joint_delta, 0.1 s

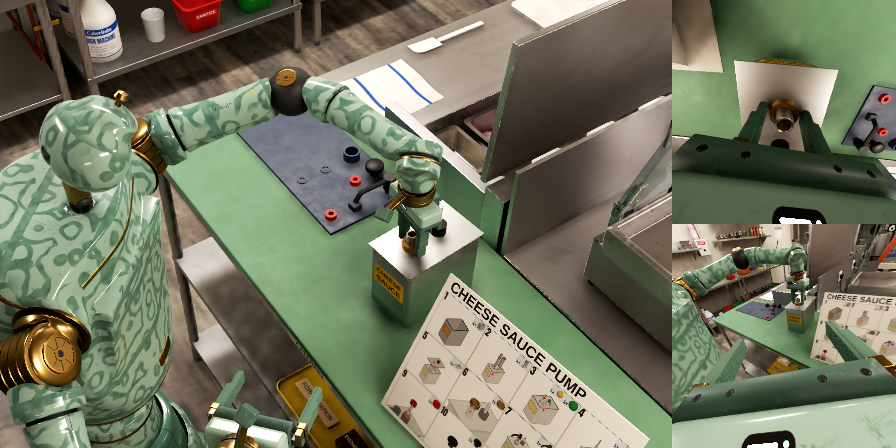R joints 43 46 8 108 -91 103 -72, 436 -249 351, 17 97 -19, 98 -16 11, 110. L joints 115 29 -112 67 -103 103 -139, 594 230 180, -1 0 -100, -62 78 1, 46. Torso joints 329. Base. Camera 641 -960 1450, -11 69 -72, 99 15 -1

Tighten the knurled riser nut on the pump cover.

L493504513503488508764500 B500500500
